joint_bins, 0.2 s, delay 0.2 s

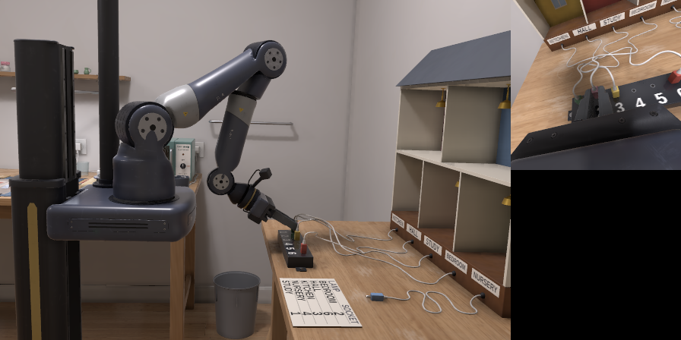R joints -28 66 129 24 -74 7, 431 98 842, 87 1 -50, 2 -100 0, 12. Torso joints 541. Base. Camera 265 -1107 1158, 5 99 -14, 100 -5 3

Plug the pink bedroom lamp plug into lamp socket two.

128 133 125 128 126 129 0 128 128 128 128
